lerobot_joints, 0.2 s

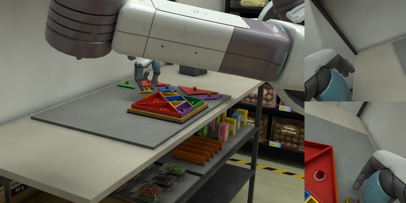R joints -19 83 41 93 111 -57 -46, 584 -650 74, -1 0 -100, 81 58 0, 13, tips 21 35 153, 23 82 155, 9 54 93. L joints 128 27 -79 122 70 -101 91, 598 -63 325, 0 0 -100, -100 0 0, 119, tips 22 14 152, 30 -130 154, 6 -130 154. Torso joints 444. Camera 280 1070 549, 15 -94 -30, -99 -17 2
{"right_j1.pos": -19.2, "right_j2.pos": 83.0, "right_j3.pos": 40.6, "right_j4.pos": 93.2, "right_j5.pos": 110.6, "right_j6.pos": -56.6, "right_j7.pos": -45.6, "right_grip.pos": 11, "right_thumb_x.pos": 21.2, "right_thumb_y.pos": 34.6, "right_thumb_z.pos": 153.4, "right_index_x.pos": 23.1, "right_index_y.pos": 81.8, "right_index_z.pos": 155.3, "right_middle_x.pos": 8.5, "right_middle_y.pos": 54.4, "right_middle_z.pos": 92.6, "left_j1.pos": 128.0, "left_j2.pos": 26.7, "left_j3.pos": -79.3, "left_j4.pos": 122.0, "left_j5.pos": 69.8, "left_j6.pos": -100.6, "left_j7.pos": 91.3, "left_grip.pos": 100, "left_thumb_x.pos": 21.5, "left_thumb_y.pos": 13.6, "left_thumb_z.pos": 151.9, "left_index_x.pos": 29.9, "left_index_y.pos": -129.6, "left_index_z.pos": 153.6, "left_middle_x.pos": 5.8, "left_middle_y.pos": -130.2, "left_middle_z.pos": 154.5, "t1.pos": 443.5}

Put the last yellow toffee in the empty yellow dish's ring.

{"right_j1.pos": -19.2, "right_j2.pos": 83.9, "right_j3.pos": 39.1, "right_j4.pos": 91.8, "right_j5.pos": 111.5, "right_j6.pos": -54.7, "right_j7.pos": -46.2, "right_grip.pos": 11, "right_thumb_x.pos": 21.3, "right_thumb_y.pos": 34.6, "right_thumb_z.pos": 153.5, "right_index_x.pos": 23.1, "right_index_y.pos": 81.6, "right_index_z.pos": 155.3, "right_middle_x.pos": 8.5, "right_middle_y.pos": 54.4, "right_middle_z.pos": 91.8, "left_j1.pos": 127.9, "left_j2.pos": 26.8, "left_j3.pos": -79.3, "left_j4.pos": 122.1, "left_j5.pos": 69.9, "left_j6.pos": -100.6, "left_j7.pos": 91.3, "left_grip.pos": 100, "left_thumb_x.pos": 21.5, "left_thumb_y.pos": 13.6, "left_thumb_z.pos": 151.9, "left_index_x.pos": 29.9, "left_index_y.pos": -129.6, "left_index_z.pos": 153.6, "left_middle_x.pos": 5.8, "left_middle_y.pos": -130.2, "left_middle_z.pos": 154.5, "t1.pos": 443.6}
